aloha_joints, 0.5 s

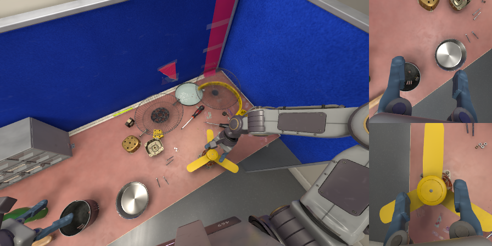R joints 145 30 10 126 7 -37 55, 283 -173 163, -24 44 -86, 89 46 -1, 66. L joints 164 -13 -77 140 -60 -40 107, 240 342 307, 36 -22 -91, -62 -78 -5, 72. Torso joints 445. Base. Head -17 66. Camera 217 -17 715, 39 -12 -91, -29 -96 0
[2.863, -0.223, -1.348, 2.438, -1.053, -0.703, 1.871, 1.00, 2.528, 0.526, 0.172, 2.202, 0.116, -0.641, 0.961, 0.91, 0.445, 0.000, 0.000, 0.000, -0.292, 1.149]

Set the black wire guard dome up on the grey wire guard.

[2.863, -0.223, -1.348, 2.437, -1.053, -0.702, 1.872, 1.00, 2.762, 0.546, 0.171, 2.195, 0.156, -0.861, 1.033, 0.69, 0.444, 0.000, 0.000, 0.000, -0.291, 1.149]
